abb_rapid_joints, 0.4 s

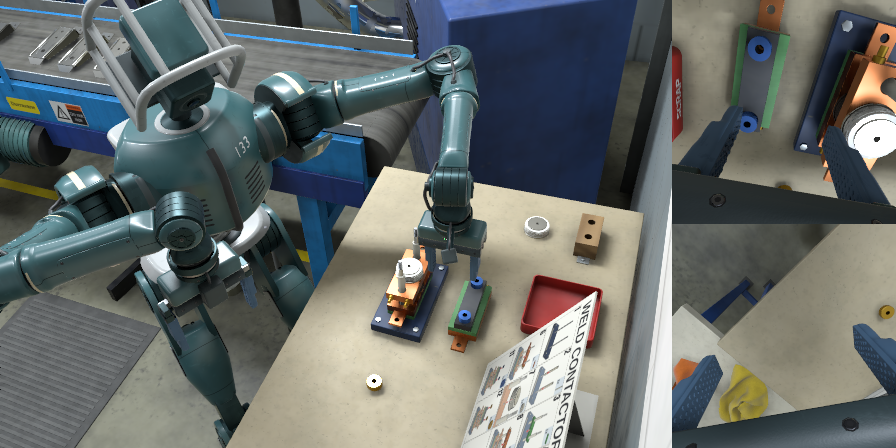R joints 127 42 -99 107 -59 97 -114, 385 -158 277, 0 0 -100, 0 100 0, 110. L joints 111 54 -110 104 -80 87 -12, 449 270 124, -2 5 -100, -86 -51 0, 68. Torso joints 367. Base. Camera 1063 -327 1076, -62 37 -69, 59 80 -11
T_ROB_R: MoveAbsJ [127.0,41.7,-98.9,107.5,-59.1,97.2,-114.5], vmax, fine, tool0;
T_ROB_R: g_MoveTo 110.0;
T_ROB_L: MoveAbsJ [111.0,53.8,-110.0,104.1,-79.6,87.2,-11.9], vmax, fine, tool0;
T_ROB_L: g_MoveTo 67.8;
Set_torso [367.3];
Set_base [0.0,0.0,0.0];

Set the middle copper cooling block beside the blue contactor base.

T_ROB_R: MoveAbsJ [127.0,41.7,-98.9,107.4,-59.0,97.2,-114.5], vmax, fine, tool0;
T_ROB_L: MoveAbsJ [113.7,53.7,-108.0,118.0,-77.1,90.7,1.9], vmax, fine, tool0;
Set_base [-0.1,0.0,0.0];
